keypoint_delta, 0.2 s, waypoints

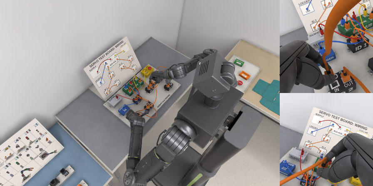R 56 1007 733, -41 89 -22, -72 -16 68, 2, tips 13 28 105, 13 48 106, 6 37 53, -9 36 47, -18 35 42. L -47 1182 605, 27 91 31, 76 0 -65, 2, tips 12 -29 104, 13 -50 105, 6 -38 53, -8 -36 47, -18 -35 43. Base. Camera 2067, -1 84 55, 100 2 0

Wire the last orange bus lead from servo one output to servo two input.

R504614476519499481525506476t501515495i503487494m500499502r501499501l501499501 L499500501497500502504500496t502487496i502512495m500500500r500500500l501501501 B500501500
